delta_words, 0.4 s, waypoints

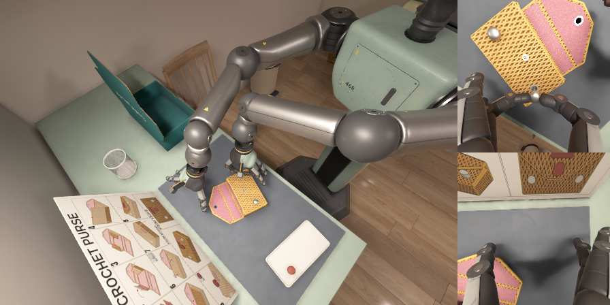R -189 743 264, -29 94 -18, -72 -9 69, 126, tips 0 -75 145, 23 102 130, 0 74 147, -23 102 130. L 7 734 337, -4 98 -17, -97 0 24, 12, tips 0 18 129, 23 -86 142, 0 -12 130, -23 -86 142. Base. Camera 801, -5 86 51, 100 6 0

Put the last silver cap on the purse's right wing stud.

R right 0t500500500i500501499m500500500r500501499 L left 1 down 9 near 7 ccw 1 close 12t500497499i500500500m500505498r500500500 B500500500
